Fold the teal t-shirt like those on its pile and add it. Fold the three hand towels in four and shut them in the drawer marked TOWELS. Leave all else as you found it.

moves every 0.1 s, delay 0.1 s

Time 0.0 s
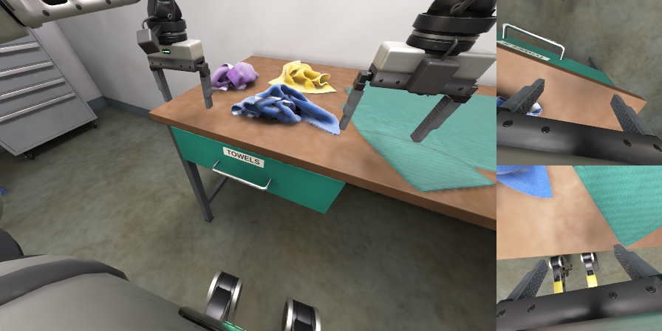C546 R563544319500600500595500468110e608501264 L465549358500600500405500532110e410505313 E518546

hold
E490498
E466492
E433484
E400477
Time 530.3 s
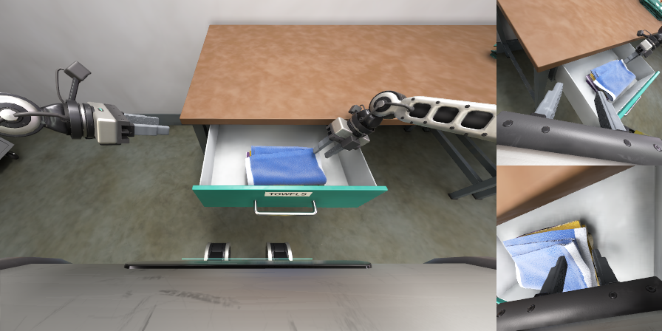C558 R566616339458591501591541492042e620538280 L449576332566557548569480430054e373529248 E500558

hold
hold
R495492499500499497500
R488485498500499493505
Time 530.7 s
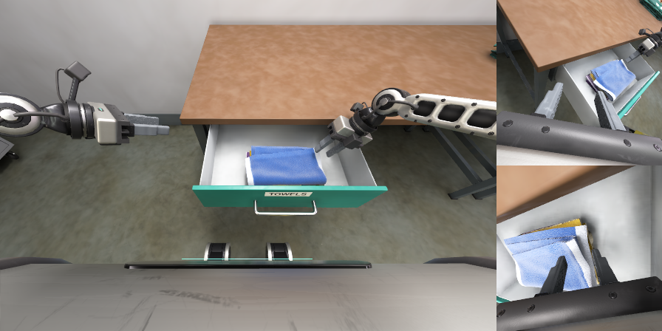C558 R566614338460592501591540494042e620537279 L449576332566557548569480430054e373529248 E500558

R480481497500498490500
R475483497500498487505e486484522
R471487498500498485500e479487528
R467490498500499484500e472491532
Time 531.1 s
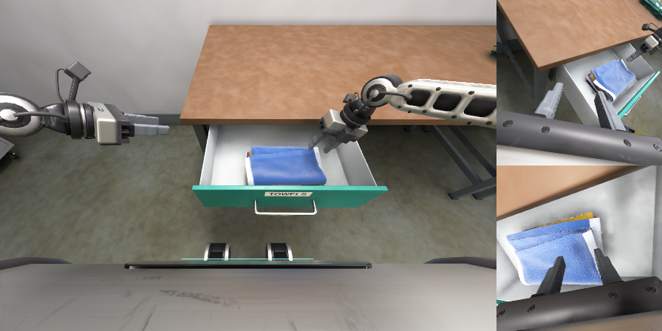C558 R558607337473596500596527496048e617532284 L449575332566557548569480430054e372529248 E500558

R464494498500499484500e464491536
R463496498500499484503
R463496499500499484500
R463497499500499484500
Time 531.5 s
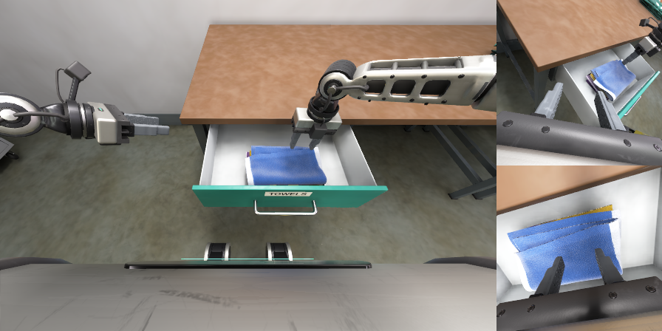C558 R544604337496600500600504498051e603528299 L449576332566557548569480430054e373529248 E500558

R463500500500499484500
R463502500500499485500
R462505500499500486500
R461508500499500486503
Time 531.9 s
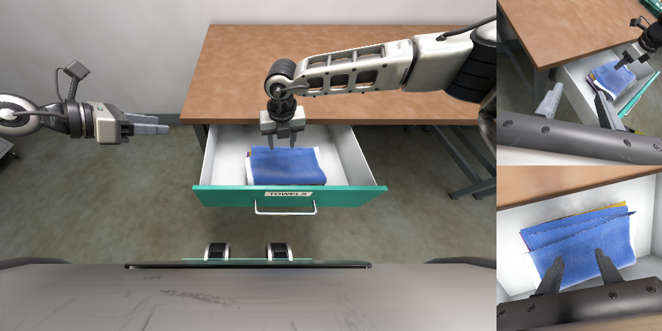C558 R528604337520598500598480499051e580527311 L449575332566557548569480430054e373529248 E500558

R463512500500500486500
R466515499501500486500
R471519500500500487500
R476522500500499489500
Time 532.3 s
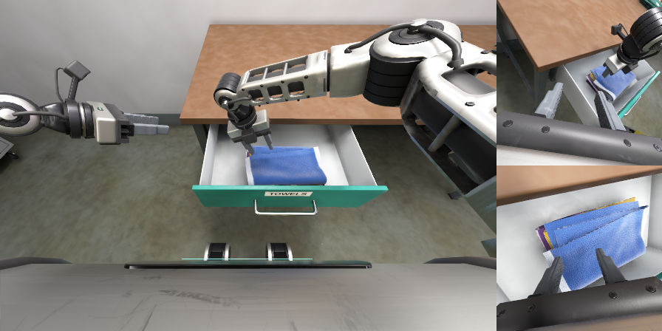C558 R513608337540592499592460499054e553532314 L449575332566557548569480430054e373529248 E500558

R486526500500499492500
R495528500501500496500
R504522500501500498500
R508512500500500498500
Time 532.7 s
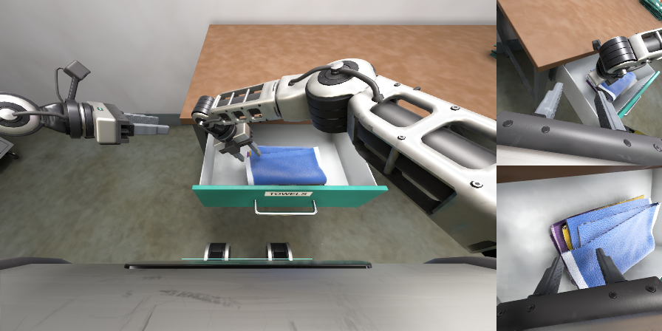C558 R506619337551586498586449499054e537541310 L449575332566557548569480430054e373529248 E500558

R507505501
R503501501500500500497
R501500500501500500496
hold
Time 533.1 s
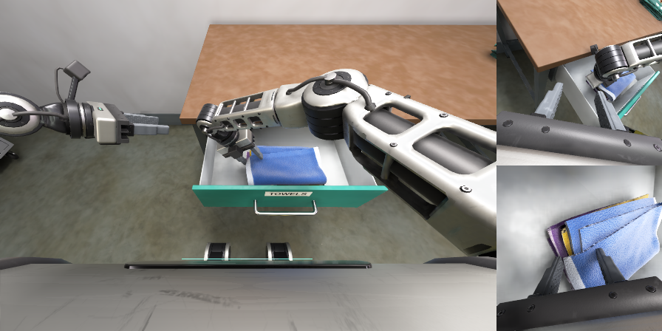C558 R508622337553585498585447499051e537543309 L449575332566557548569480430054e373529248 E500558

R500500500500500500500
hold
hold
R500500500500500500503
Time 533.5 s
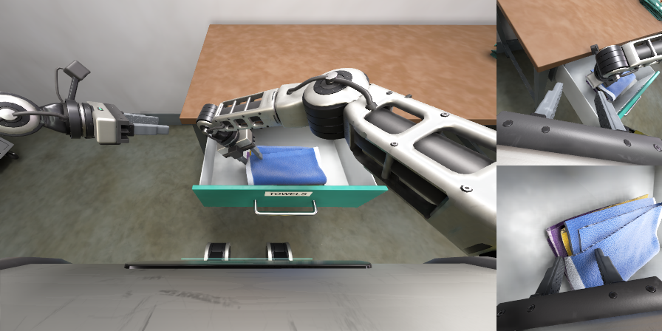C558 R508622337553585499585447499050e537543309 L449575332566557548569480430054e373529248 E500558

hold
hold
hold
R499500499
R498499496500500498504
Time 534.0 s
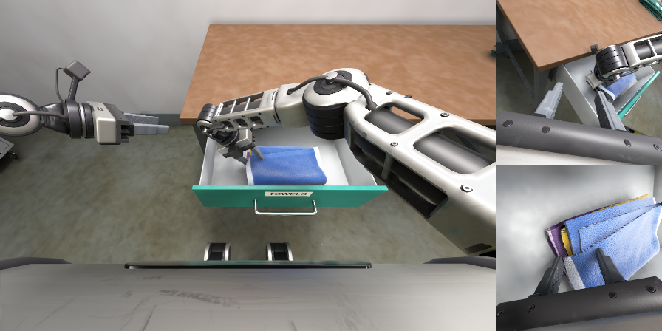C558 R508622337553585499585447499053e537543309 L449575332566557548569480430054e373529248 E500558

R498499492500499497506
R500501490500499497500
R502502490500500497500
R505501493
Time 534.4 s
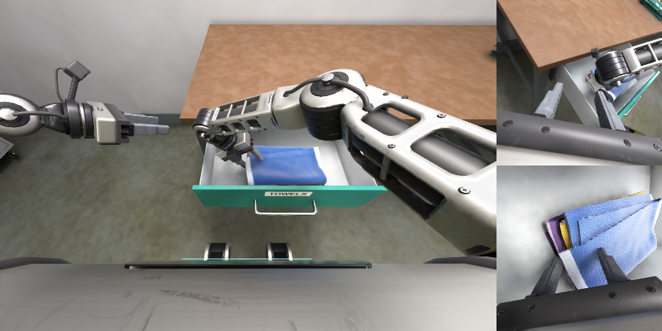C558 R508622334556583499583444500059e536543309 L449575332566557548569480430054e373529248 E500558

R507500497500500499495
R503497500
R497493501500500500486
R493491501500500501500
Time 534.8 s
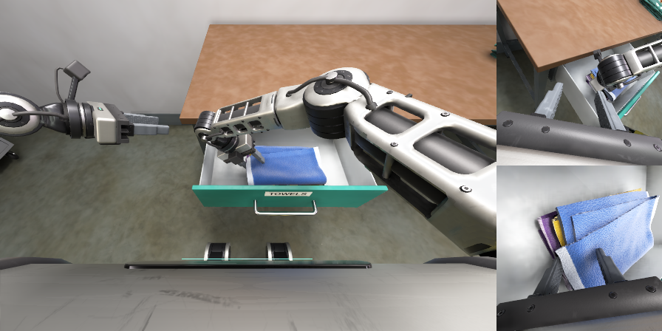C558 R509622332557582499582443500045e537543310 L449575332566557548569480430054e372529248 E500558

R493491501500500502495
R495492501500500503500
R498492501
R500495501500500501500
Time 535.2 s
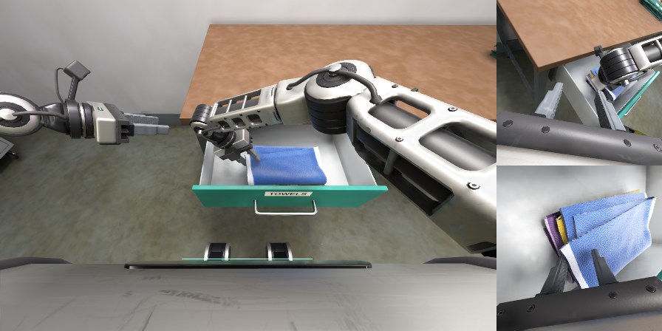C558 R507618333555584500584445499040e537541310 L449575332566557548569480430054e373529248 E500558

hold
hold
R499502501500501500488
R499503502500501501474
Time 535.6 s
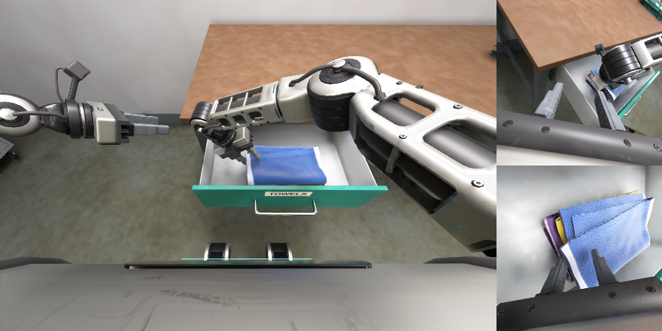C558 R507617333555584500584445499040e538540310 L449575332566557548569480430054e373529248 E500558

R498502502
R498501502500500500485
hold
R499500501
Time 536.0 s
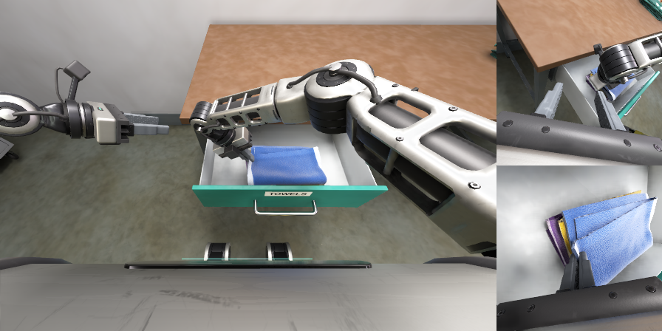C558 R506618334554584499584446499003e537541310 L449575332566557548569480430054e373529248 E500558

hold
hold
hold
R500498501
R500495503501500500500
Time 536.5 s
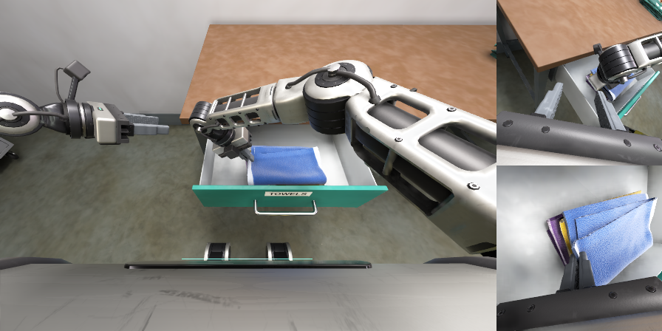C558 R506618334554584499584446499003e537541310 L449575332566557548569480430054e373529248 E500558

R501494505502500500500
R502494506503500500500
R503496508504501500500
R503497510504502500500
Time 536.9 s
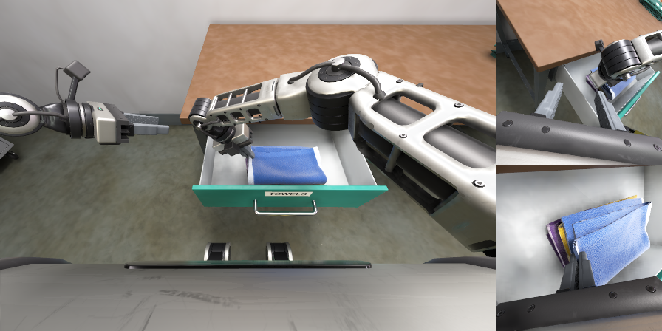C558 R506615336554584502584446497003e537539310 L449575332566557548569480430054e373529248 E500558

R504498510505502499500
R504499509505502499500
R503501508504501500500
R503503508503501500500
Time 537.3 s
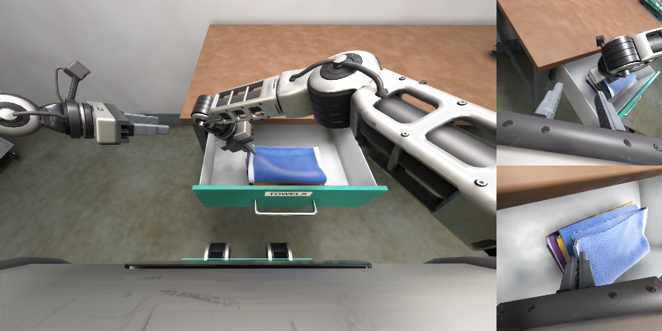C558 R508615340555584506584446491003e538538311 L449575332566557548569480430054e373529248 E500558

R502503506503501500500
R501503503
R501501502
hold
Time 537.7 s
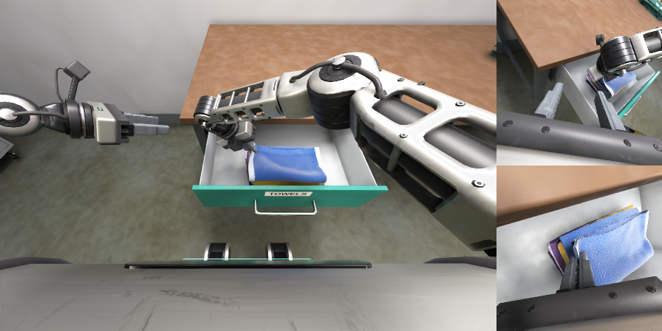C558 R509616342555583508584446489003e538539311 L449575332566557548569480430054e373529248 E500558

R500500500
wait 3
R500501500501500500500
R499503501501500501513
R498503501
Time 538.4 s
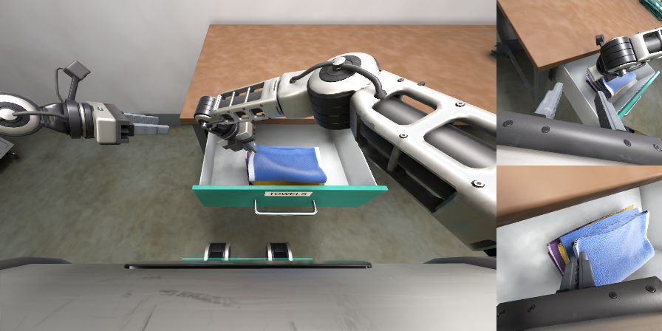C558 R509616343554583509584447489003e538539311 L449575332566557548569480430054e373529248 E500558

R497501500500500500522
R494499498500500501500
R492496497500500502508
R490493497500501503500
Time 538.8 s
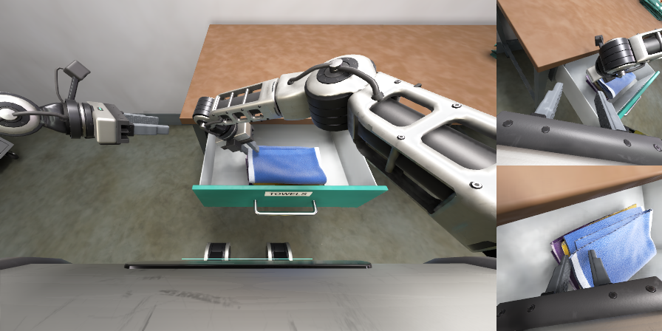C558 R507617342553584509584448488038e537539310 L449575332566557548569480430054e373529248 E500558

R490489495501502505500
R494483493502504508500
R498478492503506511500
R499478490503507512500
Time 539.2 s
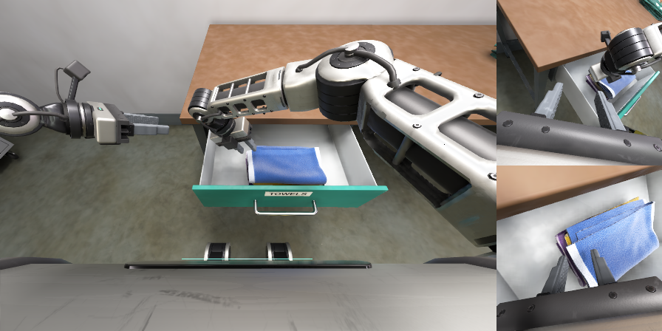C558 R504611340546589508588456484038e540535312 L449575332566557548569480430054e373529248 E500558

R500480489503508511500
R501482488503509510500
R502483487503510510500
R503485486503511509500
